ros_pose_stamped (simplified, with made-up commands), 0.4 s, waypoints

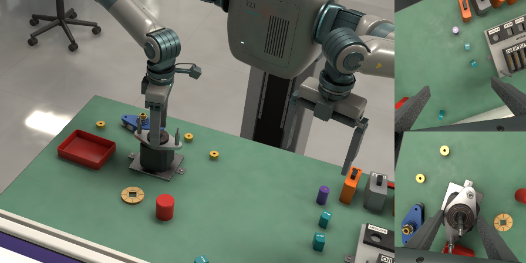R 579 -52 112, 0 0 -100, 91 41 0, 72. L 582 372 265, 0 0 -100, 0 100 0, 128. Camera 1545 633 1051, -68 -40 -62, -56 83 8
right_pose: {position: {x: 0.5791, y: -0.0516, z: 0.1119}, orientation: {x: -0.542, y: -0.840, z: 0.002, w: 0.000}}
right_gripper: {position: 0.0718}
left_pose: {position: {x: 0.5825, y: 0.3715, z: 0.2648}, orientation: {x: 0.000, y: 1.000, z: -0.002, w: 0.002}}
left_gripper: {position: 0.1280}

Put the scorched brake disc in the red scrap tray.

right_pose: {position: {x: 0.5792, y: -0.0518, z: 0.1024}, orientation: {x: -0.542, y: -0.841, z: 0.001, w: 0.000}}
left_pose: {position: {x: 0.5824, y: 0.3713, z: 0.2649}, orientation: {x: 0.000, y: 1.000, z: -0.001, w: 0.002}}
